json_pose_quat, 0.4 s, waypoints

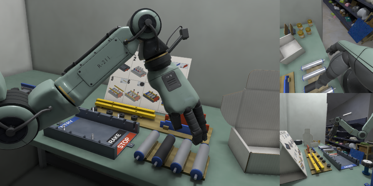R 547 -373 1015, 52 1 -85, -53 -78 -33, 115, tips 19 -13 147, 30 125 149, 8 126 150, -13 48 87. Camera 15 -529 1283, 81 46 -35, 51 -86 6
{"arm": {"position": [0.547, -0.373, 1.015], "rotation": [0.092, -0.910, 0.316, -0.254], "gripper": 0.115, "thumb": [0.019, -0.013, 0.147], "index": [0.030, 0.125, 0.149], "middle": [0.008, 0.126, 0.150], "ring": [-0.013, 0.048, 0.087]}}

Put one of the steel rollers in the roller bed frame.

{"arm": {"position": [0.551, -0.378, 1.007], "rotation": [0.090, -0.916, 0.301, -0.250], "gripper": 0.111, "thumb": [0.019, -0.008, 0.148], "index": [0.030, 0.117, 0.150], "middle": [0.008, 0.121, 0.150], "ring": [-0.013, 0.048, 0.080]}}
